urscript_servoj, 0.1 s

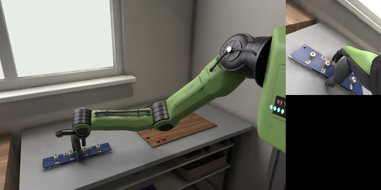R joints 21 38 72 -86 77, 494 -555 20, 4 0 -100, 3 -100 0, 70, tips 15 4 124, 23 89 126, 7 90 125, -10 38 64. Torso joints 641. Base. Camera 527 223 538, -36 -87 -34, -92 39 -1
servoj([0.3611, 0.6676, 1.2638, -1.4992, 1.3502])
rq_move(68)
set_thumb([0.015, 0.004, 0.124])
set_index([0.023, 0.089, 0.126])
set_middle([0.007, 0.090, 0.125])
set_ring([-0.010, 0.038, 0.064])
set_torso([0.641])
set_base([0.000, 0.000, 0.0000])

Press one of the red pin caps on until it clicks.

servoj([0.3618, 0.6680, 1.2633, -1.4981, 1.3502])
rq_move(65)
set_thumb([0.016, 0.003, 0.124])
set_ring([-0.010, 0.040, 0.065])
set_base([0.000, 0.000, 0.0006])
